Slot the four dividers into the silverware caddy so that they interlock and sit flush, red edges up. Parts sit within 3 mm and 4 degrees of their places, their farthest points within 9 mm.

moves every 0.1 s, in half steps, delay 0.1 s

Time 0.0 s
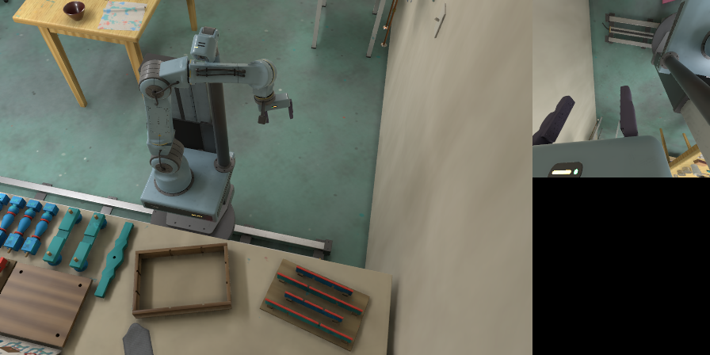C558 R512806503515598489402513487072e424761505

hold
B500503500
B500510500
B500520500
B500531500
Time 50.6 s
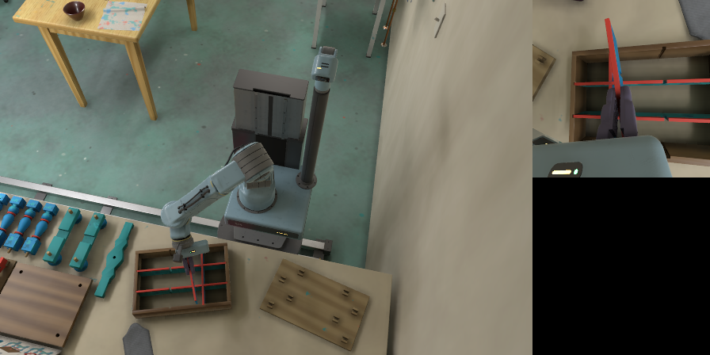C558 R446861385518571431403501476005e500773437

R417500500500518500500
R446500500500512500500
R469502500499508502500
R485508500
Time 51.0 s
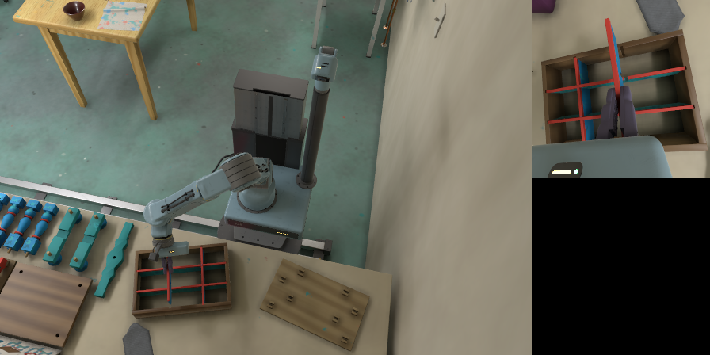C558 R430862385509571430401501488005e491778431

R496516501
R500522500
R502522501
R500514500
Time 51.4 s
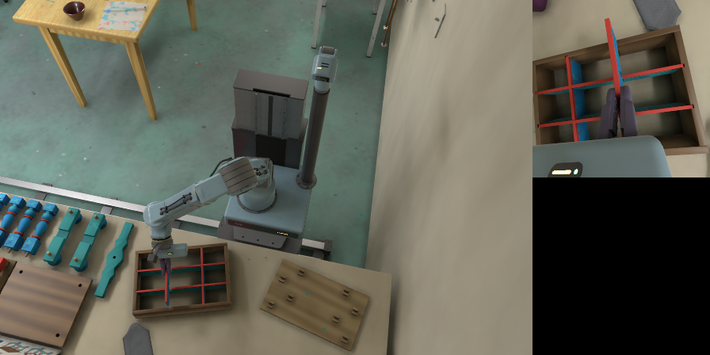C558 R429866385509571430401501489005e489780428

R500508500
hold
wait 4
R502502499
R502506499
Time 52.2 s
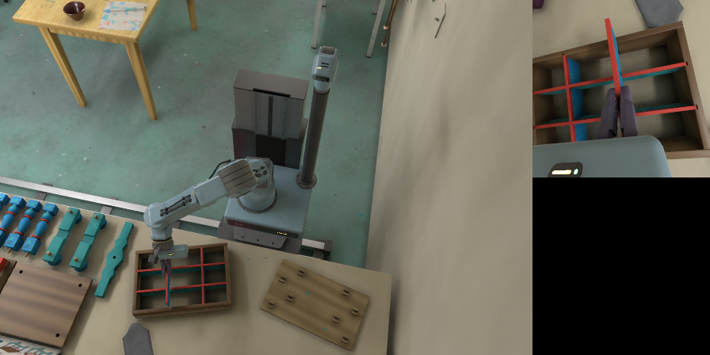C558 R429867385509571430401501489005e489780428

R502510499
R500514500
R500512500
R500506500
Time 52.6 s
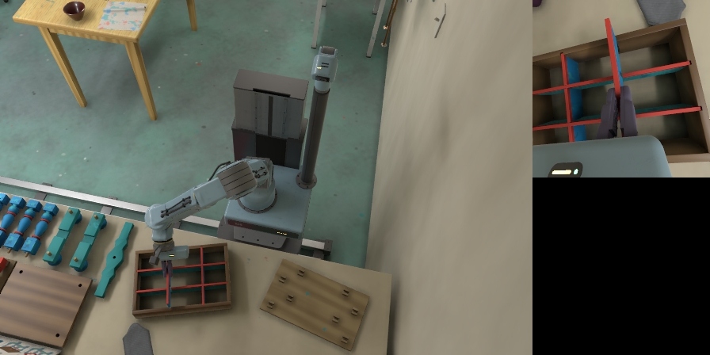C558 R430869384509571430401501489005e488782426

R500502500
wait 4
R500502500
R500506500
R500516500
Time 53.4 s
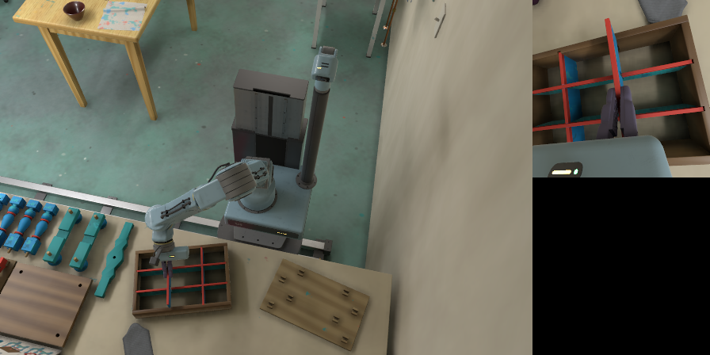C558 R430870384509571430401501489005e488782426

R499528502
R499540502e489524472
R499548504
R499544504
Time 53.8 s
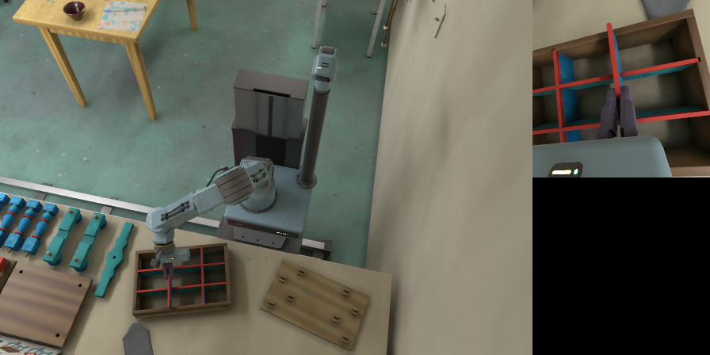C558 R430876384509570429401501488005e485786421

R499536502
R499524502
R500514500
hold
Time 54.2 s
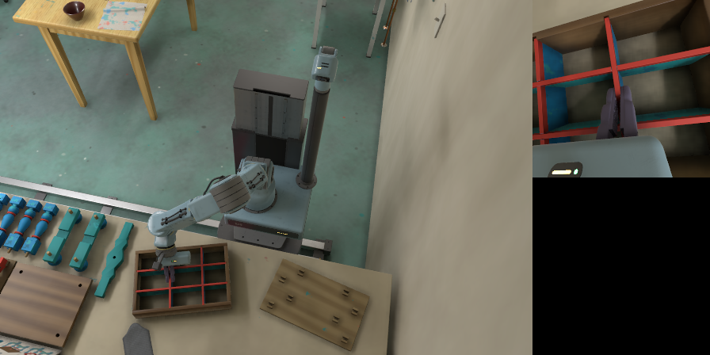C558 R430881384509570429401501488005e484788419

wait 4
R500506500
R500504500502500501516
R500502500
R500500500
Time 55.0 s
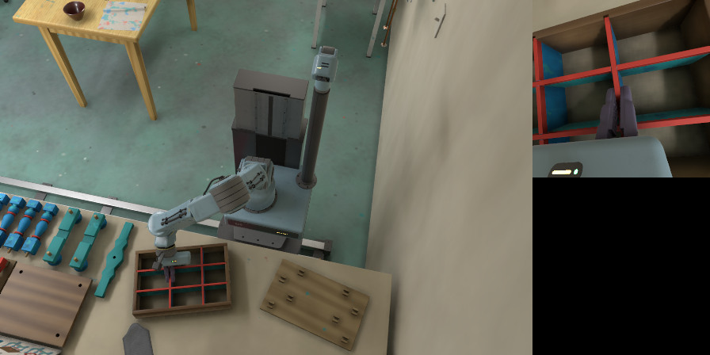C558 R430881384509570429401501488014e484789419

hold
hold
R498494499
R496484499
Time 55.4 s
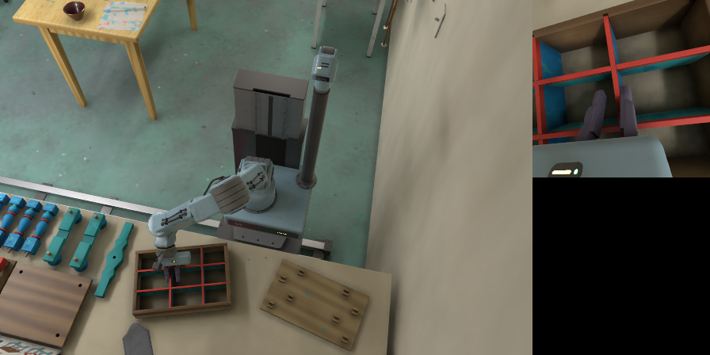C558 R430881384509571430401501488022e484789419

R498462501
R499440504
R498416516e529454552
R496404528500500500525
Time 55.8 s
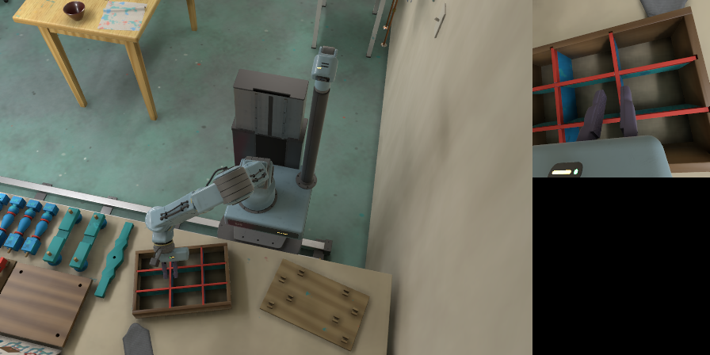C558 R429868386509571430401501489022e488781427

R495410540
R494428544500500500540
R497454532500500500540
R499478518500500500529
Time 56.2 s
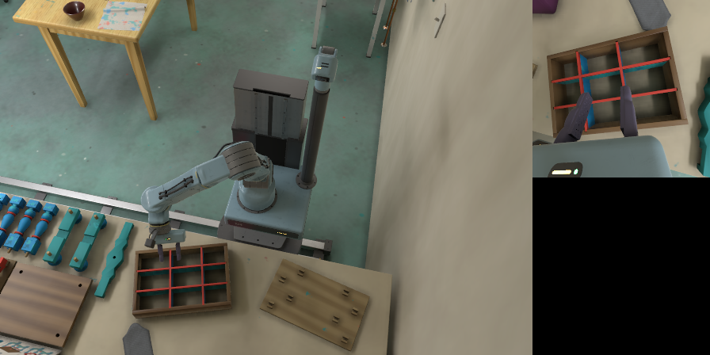C558 R428852394508571430401500489057e492772441

R499494504
hold
hold
hold
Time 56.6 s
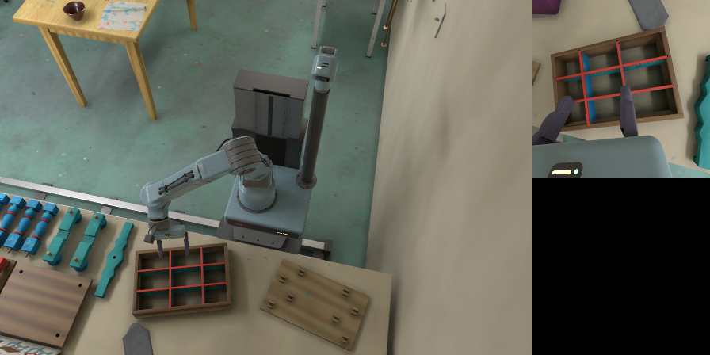C558 R428851395509571430401501488072e492772442

hold
hold
hold
hold
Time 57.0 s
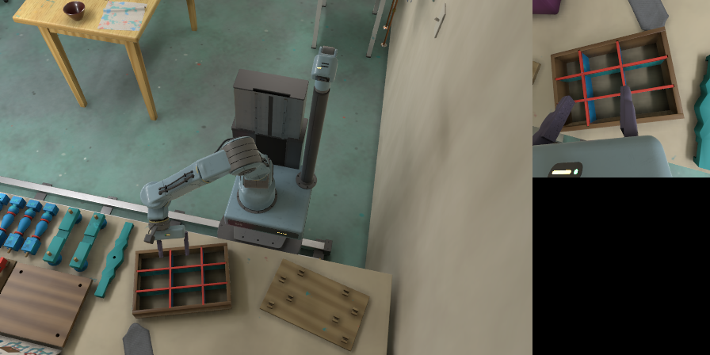C558 R428851395509571430401500488072e492772441

hold
hold
hold
hold
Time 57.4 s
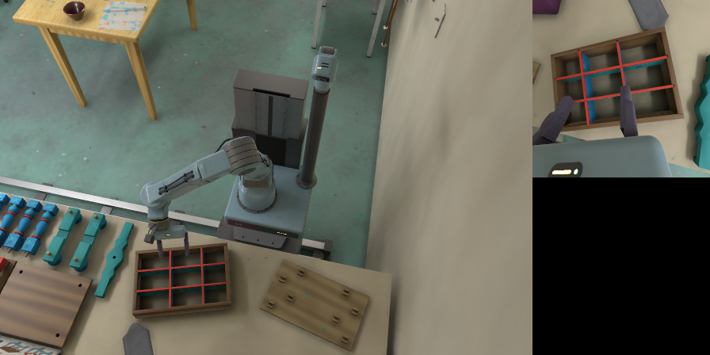C558 R428851395509571430401500488072e492772441

done
